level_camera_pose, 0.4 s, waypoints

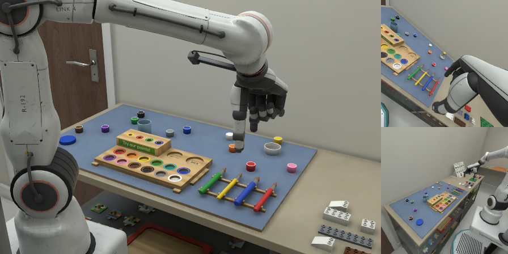R 139 426 923, -1 100 -1, 41 1 91, 66, tips 22 6 177, 22 125 178, 9 62 105, -14 57 94, -30 56 85. Base. Camera 677, 0 41 91, 100 -1 0
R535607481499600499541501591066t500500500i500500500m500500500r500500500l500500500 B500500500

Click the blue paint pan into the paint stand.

R528612503500600500542500591039t500518500i500479500l501499500
